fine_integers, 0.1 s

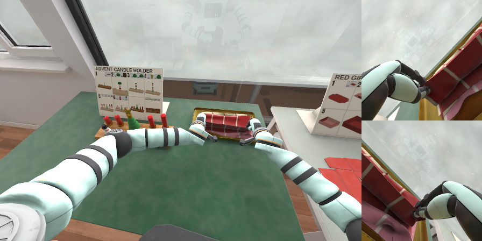R 669 -177 56, 50 3 -87, 86 5 50, 0, tips 12 37 105, 19 40 105, 4 43 106. L 653 59 55, 50 3 -87, -86 -6 -50, 0, tips 17 -39 102, 19 -47 106, 4 -38 101. Base. Head 15 38. Camera 155 22 587, 66 21 -72, 26 -97 -4
66854,-17686,5623,18720,19913,5350,0,1196,3671,10516,1852,4038,10497,419,4279,10566,65301,5870,5517,-19826,18579,-4954,0,1725,-3933,10223,1940,-4732,10606,351,-3788,10127,0,0,0,2629,6619

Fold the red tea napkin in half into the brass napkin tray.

67059,-17696,5843,18716,19897,5367,0,1600,6651,9031,1527,2243,9562,418,3249,9993,65594,5929,5748,-19808,18573,-4950,9,1609,-5788,9196,1574,-2704,9607,385,-3716,10076,12,0,0,2650,6620
